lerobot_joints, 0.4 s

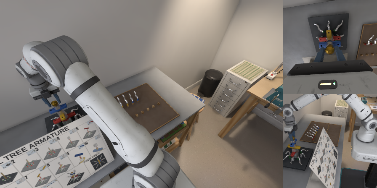R joints -21 40 80 0 60 -158, 643 220 223, -1 0 -100, -2 -100 0, 37. Torso joints 529. Base. Camera -10 104 781, 57 -39 -72, -57 -82 0
{"j1.pos": -20.6, "j2.pos": 40.0, "j3.pos": 80.4, "j4.pos": 0.1, "j5.pos": 59.9, "j6.pos": -158.2, "grip.pos": 34, "t1.pos": 528.8, "forward.pos": 0.0, "left.pos": 0.0, "turn_left.pos": 0.0}

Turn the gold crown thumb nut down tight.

{"j1.pos": -20.6, "j2.pos": 39.9, "j3.pos": 80.5, "j4.pos": 0.3, "j5.pos": 59.8, "j6.pos": -162.9, "grip.pos": 0, "t1.pos": 528.8, "forward.pos": 0.1, "left.pos": 0.0, "turn_left.pos": 0.0}
